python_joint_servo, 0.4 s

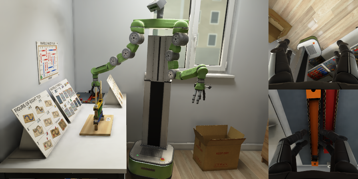R joints 105 31 18 21 24 -87 -2, -54 -679 797, 0 6 -100, 23 -97 -5, 34, tips 18 -25 147, 18 25 146, -18 25 147, -18 -25 147. L joints 51 -28 29 109 123 143 -131, 245 396 921, 0 0 -100, 91 -41 0, 126, tips 18 74 147, 18 -74 147, -18 -74 147, -18 74 147. Torso joints 827. Base. Camera 1919 273 1350, -94 -25 -22, -26 96 4
right.servo_j([1.833, 0.540, 0.319, 0.364, 0.424, -1.516, -0.043])
right.gripper.move(0.034)
right.move_thumb(0.018, -0.025, 0.147)
right.move_index(0.018, 0.025, 0.146)
right.move_middle(-0.018, 0.025, 0.147)
right.move_ring(-0.018, -0.025, 0.147)
left.servo_j([0.882, -0.490, 0.515, 1.907, 2.154, 2.504, -2.287])
left.gripper.move(0.126)
left.move_thumb(0.018, 0.074, 0.147)
left.move_index(0.018, -0.074, 0.147)
left.move_middle(-0.018, -0.074, 0.147)
left.move_ring(-0.018, 0.074, 0.147)
torso.move(0.827)
base.move(0.000, 0.000, 0.000)

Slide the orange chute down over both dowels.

right.servo_j([1.844, 0.461, 0.386, 0.400, 0.435, -1.544, -0.042])
right.move_thumb(0.018, -0.025, 0.146)
